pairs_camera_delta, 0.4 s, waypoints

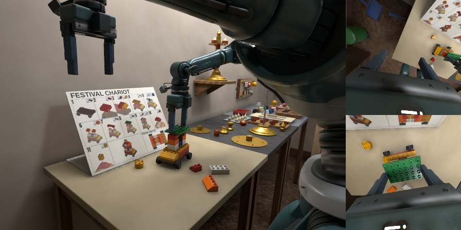R 19 41 799, -4 98 19, 48 -15 87, 88. L -181 -103 470, -3 98 21, 48 -17 86, 88. Base. Camera 346, 3 -98 -21

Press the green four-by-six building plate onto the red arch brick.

R: position x=-1 y=-3 z=+1 rotation rx=+0.0 ry=+0.5 rz=+0.2 grip=-10 | L: position x=+0 y=+0 z=+0 rotation rx=+0.2 ry=+0.0 rz=+0.0 | base forward=+0 left=+0 turn_left=+0.0
